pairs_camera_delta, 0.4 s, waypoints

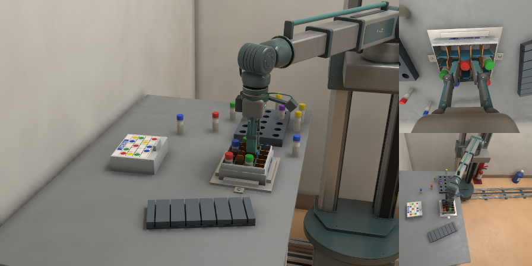R 139 28 1262, 0 91 42, -27 40 -88, 27. Base. Camera 635, 0 -91 -41

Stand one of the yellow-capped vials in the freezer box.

position x=+4 y=-37 z=+16 rotation rx=-0.1 ry=+0.0 rz=+0.1 grip=+9
